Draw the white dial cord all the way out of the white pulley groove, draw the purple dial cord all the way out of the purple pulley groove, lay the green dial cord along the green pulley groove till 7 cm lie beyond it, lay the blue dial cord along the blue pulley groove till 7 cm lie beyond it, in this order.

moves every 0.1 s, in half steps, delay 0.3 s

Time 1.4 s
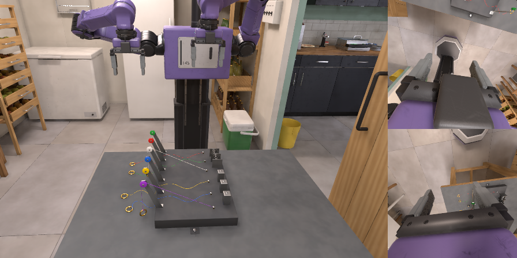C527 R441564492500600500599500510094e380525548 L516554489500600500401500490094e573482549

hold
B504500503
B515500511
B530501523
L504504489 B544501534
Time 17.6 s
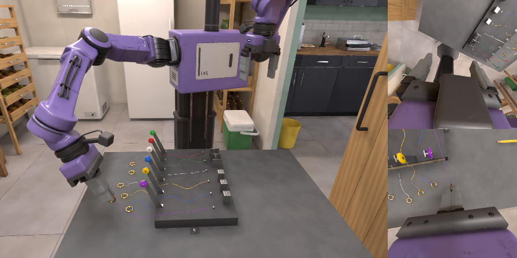C527 R451614366538592492506489401003e427533449 L554554448500600500407500464094e594482519

R498544501
R498522501
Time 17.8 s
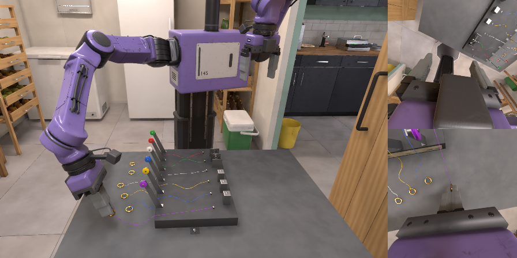C527 R450624366531594490506487401003e429535447 L554554447500600500407500464094e594482519

hold
hold
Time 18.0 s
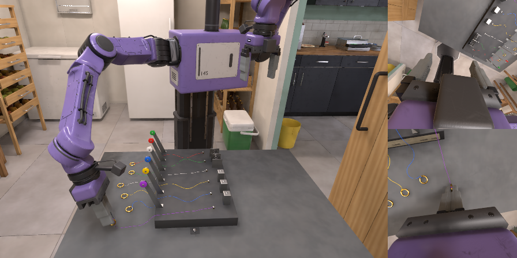C527 R450630366528595488506486401024e430537446 L554554447500600500407500464094e594482519

hold
hold
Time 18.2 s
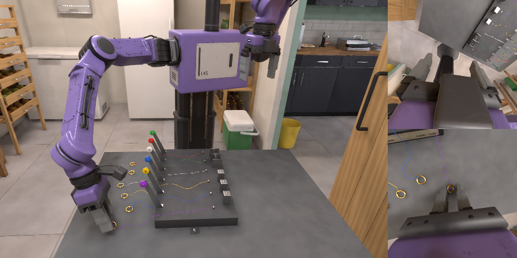C527 R450631366528595488506486401024e430537446 L554554447500600500407500464094e594482519

hold
hold
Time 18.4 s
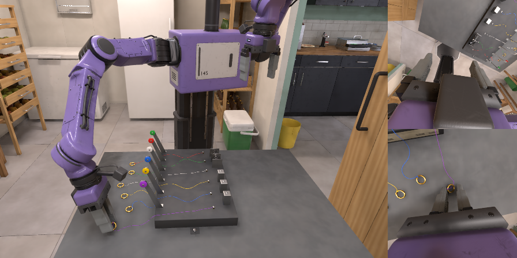C527 R450631366528595488506486401024e430537446 L554554447500600500407500464094e594482519

hold
hold
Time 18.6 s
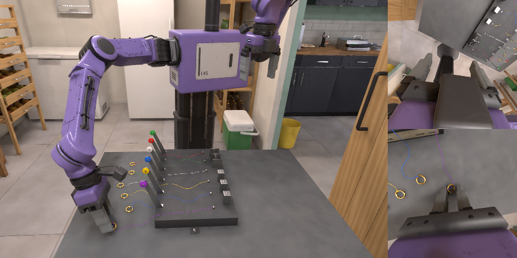C527 R450631366528595488506486401024e430537446 L554554447500600500407500464094e594482519

R500484500500500500504
R501468504501500502510
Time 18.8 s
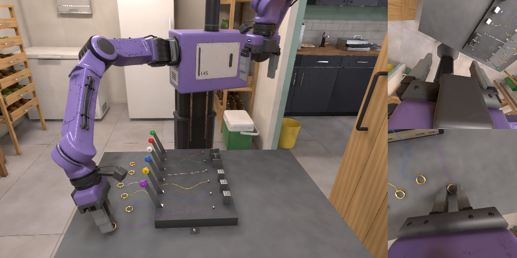C527 R450631366528595488506486401024e430537446 L554554447500600500407500464094e594482519

R502452532502498503500
R504446568505496506500e451440545
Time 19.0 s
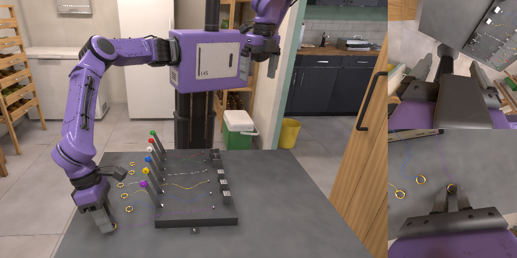C527 R450631366528595488506486401028e430537446 L554554447500600500407500464094e594482519

R502460607507496510500
R505480638509494511500
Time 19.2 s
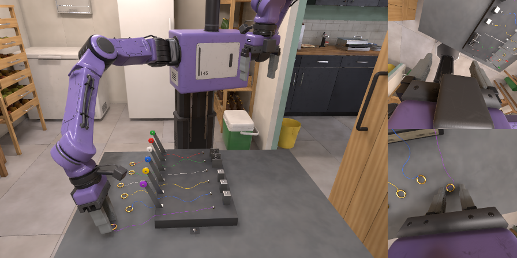C527 R450629366528595488506486401034e429535447 L554554447500600500407500464094e594482519

R506496655511494511500
R508506661513492513500e451444571
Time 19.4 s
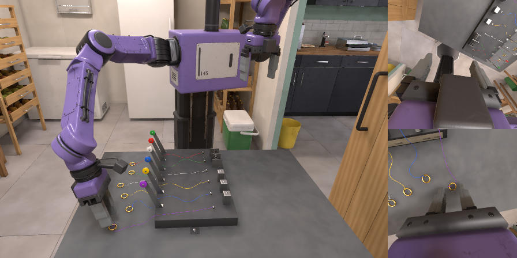C527 R450625371526596489507487401034e424529451 L554554447500600500407500464094e594482519

R507508664514492515500e464442565
R507510664514492515500e480436559
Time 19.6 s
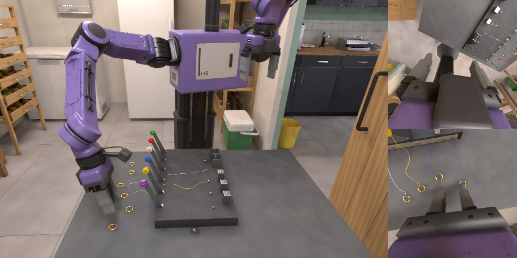C527 R450623381523597491508489401034e419525457 L554554448500600500407500464094e594482519

R508510661513494513500e507422545
R506510652511494511500e536408530
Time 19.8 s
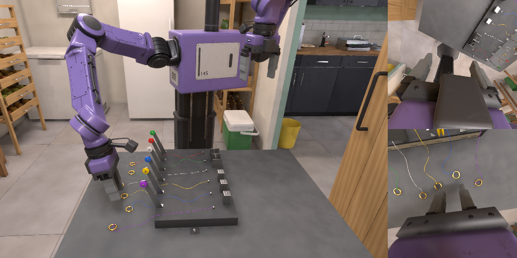C527 R450623393520598494510492401034e416520462 L554554448500600500407500464094e594482519

R503510624510496510500e549418515
R499510594
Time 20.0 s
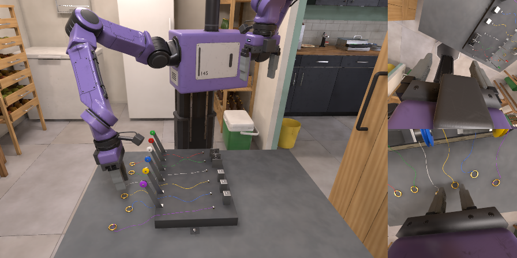C527 R451624408516599498513496401034e415515466 L554554447500600500407500464094e594482519

R500508558
R498506534
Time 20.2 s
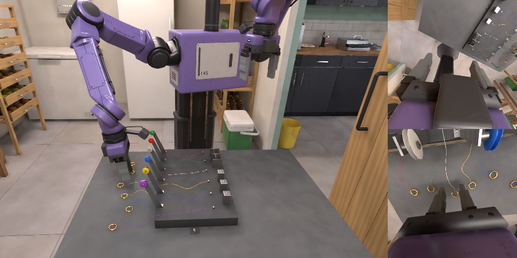C527 R452625416514599500514498401034e419508468 L554554448500600500407500464094e594482519

hold
R499502508500500500500
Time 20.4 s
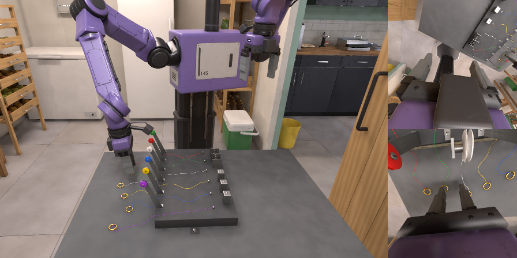C527 R452626423512599502515500401034e421505468 L554554448500600500407500464094e594482519

hold
hold
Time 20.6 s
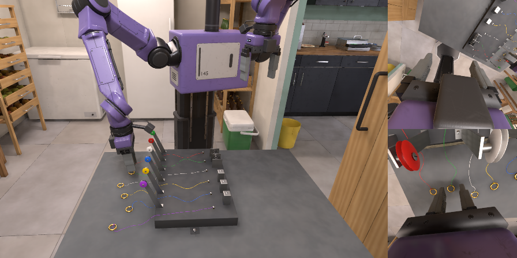C527 R452626426512599502515501401034e422504468 L554554447500600500407500464094e594482519

hold
hold
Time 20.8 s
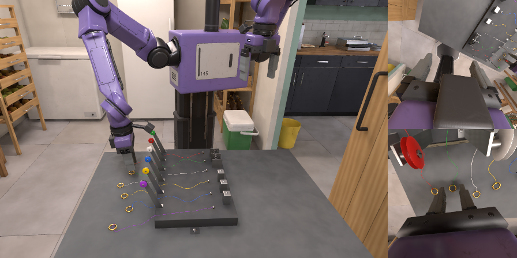C527 R452626426512599502515501401034e422504468 L554554447500600500407500464094e594482519

hold
R500508500
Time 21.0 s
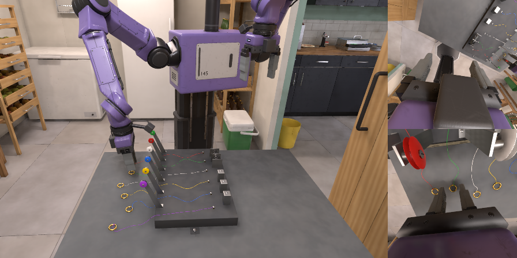C527 R452626426512599502515500401034e422504469 L554554447500600500407500464094e594482519

R500516500
R498528501
R498536501
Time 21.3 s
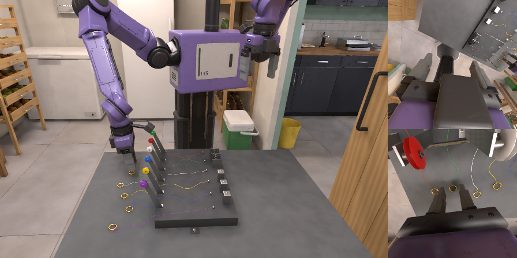C527 R452626426512599502515500401034e422504468 L554554447500600500407500464094e594482519

R498536501
R500530500
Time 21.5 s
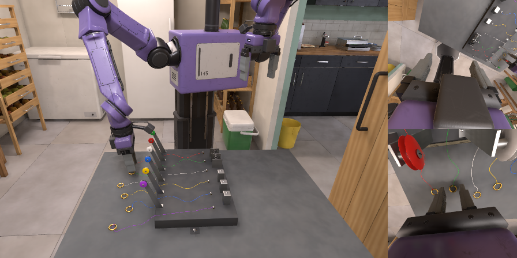C527 R452628426512599502515500401034e422505467 L554554448500600500407500464094e594482519

R500518500
hold
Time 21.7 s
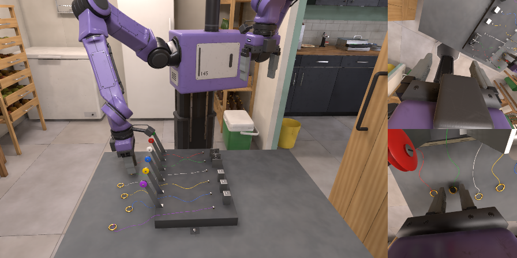C527 R452632426512599502515501401034e422506465 L554554447500600500407500464094e594482519

hold
R500504500500500500482
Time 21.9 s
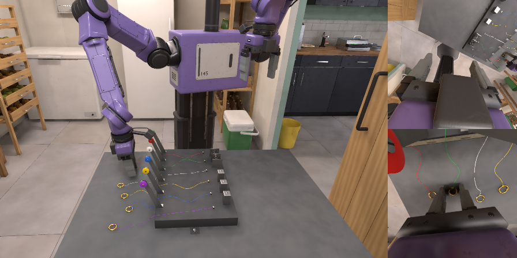C527 R452633426512599502515500401034e423507464 L554554448500600500407500464094e594482519

hold
hold
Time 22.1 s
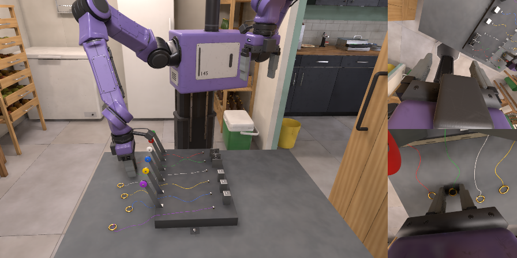C527 R452633426512599502515500401034e423507464 L554554448500600500407500464094e594482519

hold
hold
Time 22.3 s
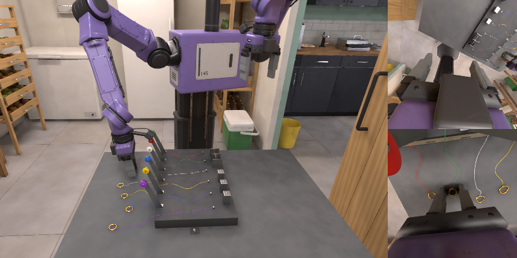C527 R452633426512599502515500401020e423507464 L554554448500600500407500464094e594482519

R500504500500500500495
hold
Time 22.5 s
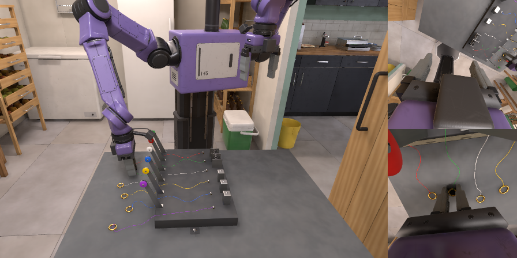C527 R452633426512599502515500401021e423507464 L554554448500600500407500464094e594482519

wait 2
R497492500500500497500
R493476498500500493500
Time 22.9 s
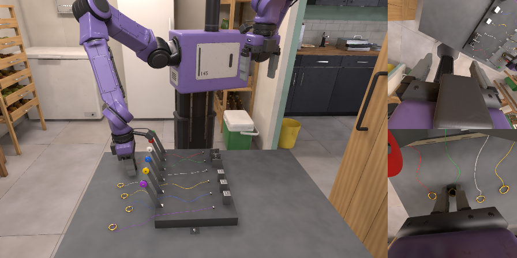C527 R452633426511599502515500401021e423507464 L554554448500600500407500464094e594482519

R488444494499500486500e463482557
R482414493497500477500e471462573
R481398492497500470500e503438566
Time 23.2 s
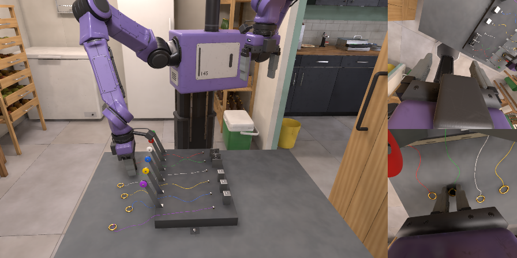C527 R452633426512599502515500401021e422507465 L554554448500600500407500464094e594482519

R480392490498502464500e538424549
R483390485495502461500e563420532
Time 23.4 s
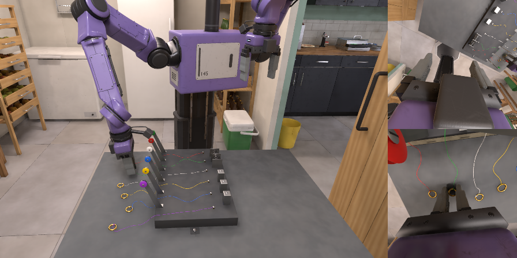C527 R450627426517599501515499401021e419505470 L554554447500600500407500464094e594482519

R486384478493502455500e571426523
R496376478491502452500e571436521
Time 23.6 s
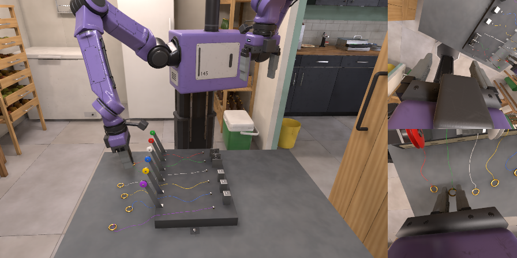C527 R449621426523597501514497401021e421500475 L554554448500600500407500464094e594482519

R508368484490502447500e570444519
R522366503490502447500e573446522
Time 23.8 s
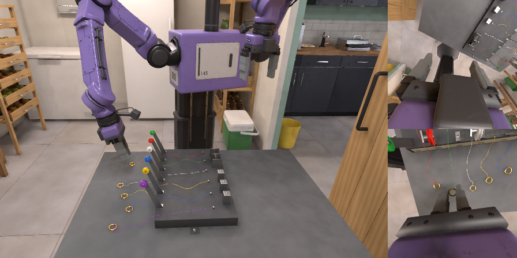C527 R447613425532595500513496401021e426494477 L554554448500600500407500464094e594482519

R534372527491502449500e580448525
R534398560491502456500e581452526
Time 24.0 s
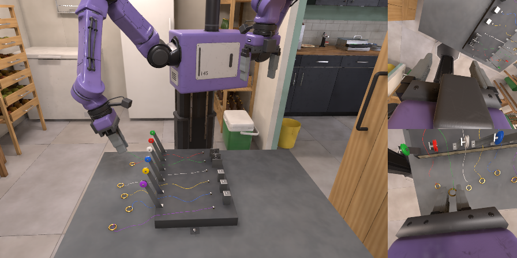C527 R447604424543590498512492401021e431489478 L554554447500600500407500464094e594482519

R524436593493502465500e579462520
R510474614496500475500e572474508
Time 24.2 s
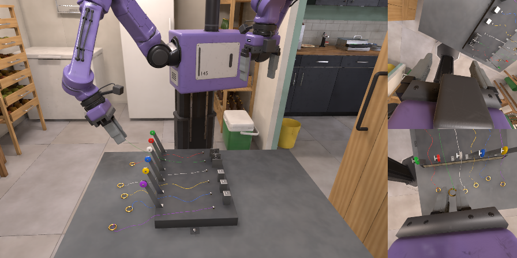C527 R448594424555583496510489401021e437485480 L554554447500600500407500464094e594482519

R499500620497500482500e563486490
R492514605e551496478
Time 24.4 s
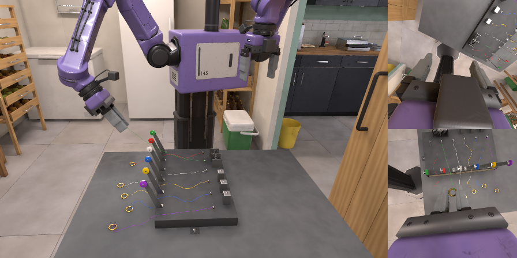C527 R451586428564577494508486401021e443481483 L554554447500600500407500464094e594482519

R493518579e536502472
R495516552e526506472
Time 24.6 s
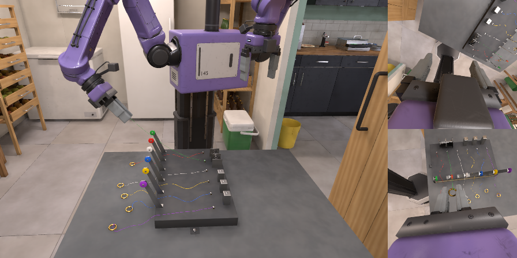C527 R451584437569572492506484402021e448480483 L554554448500600500407500464094e594482519

R496512531e520508474
Re517506479
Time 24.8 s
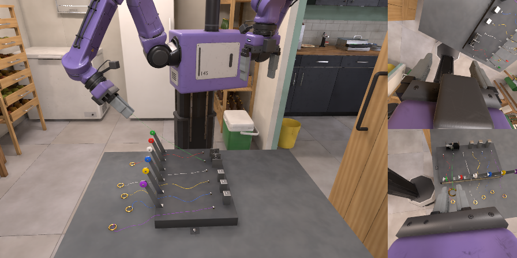C527 R451586445571570492506482402021e451480481 L554554448500600500407500464094e594482519

hold
hold
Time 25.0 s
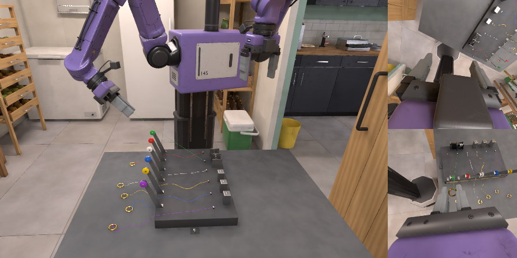C527 R450587449571570492506483402021e453480479 L554554447500600500407500464094e594482519

hold
hold
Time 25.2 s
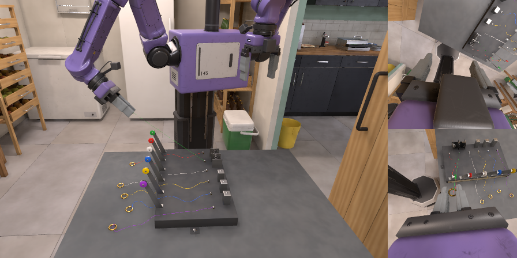C527 R450587450571570492506483402021e454481478 L554554447500600500407500464094e594482519

R495510504e503510480
R489522506e503520462
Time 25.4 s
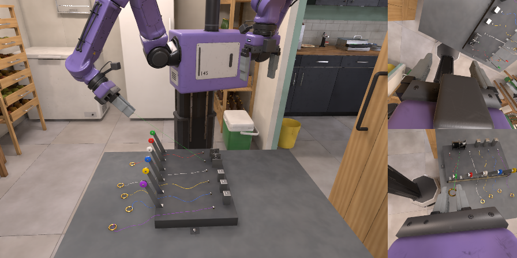C527 R450587450571570492506483402021e454481477 L554554447500600500407500464094e594482519

R484532505e506530445
R480540503e502538438
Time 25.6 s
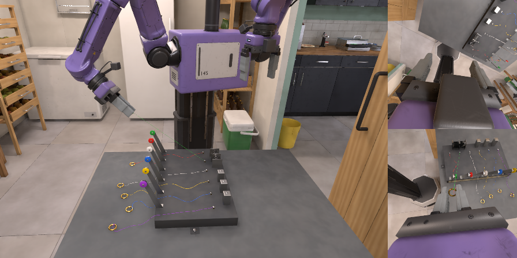C527 R450588450571570492506483402021e454481477 L554554448500600500407500464094e594482519

R478546497e489540440
R477556490e473544445
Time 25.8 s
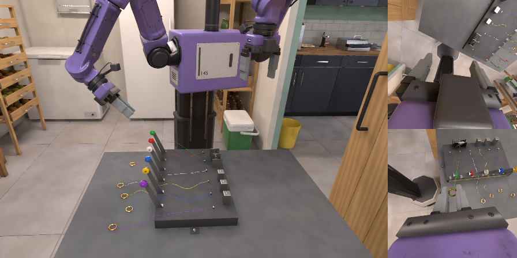C527 R449590451571570492506483402021e455483473 L554554448500600500407500464094e594482519

R480570475e458552446
R486586463e450560445
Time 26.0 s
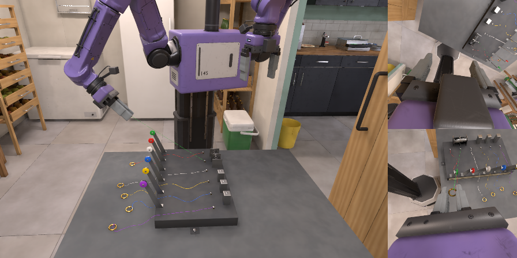C527 R447593451571570492506483402021e454486469 L554554447500600500407500464094e594482519

R503600465e447564450
R522606476e447564458
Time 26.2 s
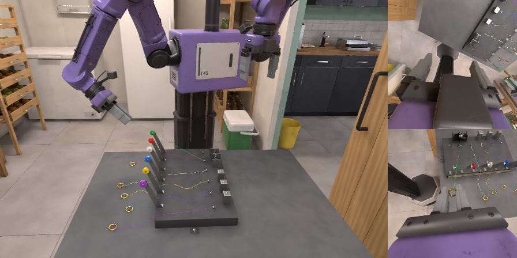C527 R446598449571570493506483402021e452489464 L554554447500600500407500464094e594482519

R545604490e459558463
R566594500e477550467
